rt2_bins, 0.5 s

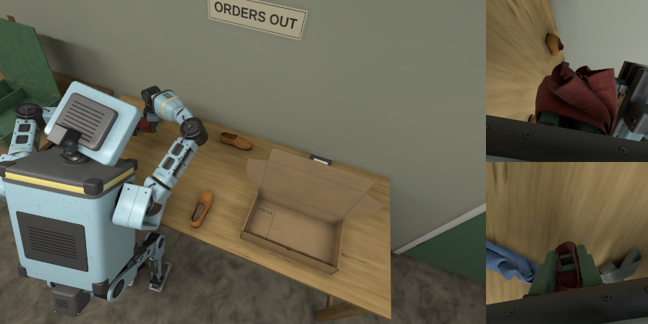R 536 -68 168, -5 16 -99, -95 -30 0, 29. L 532 -51 169, 30 -94 -17, 2 -17 98, 17. Base. Camera -269 -641 1071, 60 6 -79, 19 -98 6

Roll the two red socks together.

0 128 128 128 128 128 128 189 128 128 128 128 128 128 236 128 128 128
